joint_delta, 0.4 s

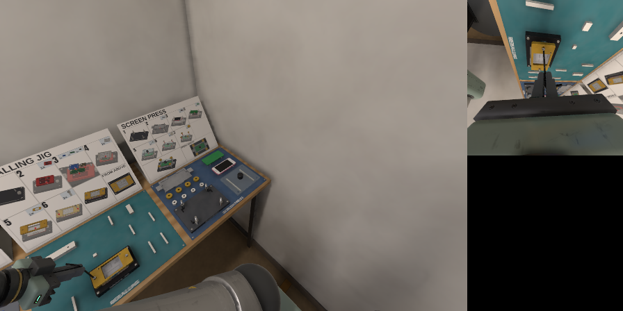R joints -79 43 -43 99 -3 65 120, 420 279 122, 13 -55 -82, 97 23 0, 3. Torso joints 511. Base. Camera -7 92 706, 54 -51 -67, -69 -72 0

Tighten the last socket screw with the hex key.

R492478493530479476482497 B500500500
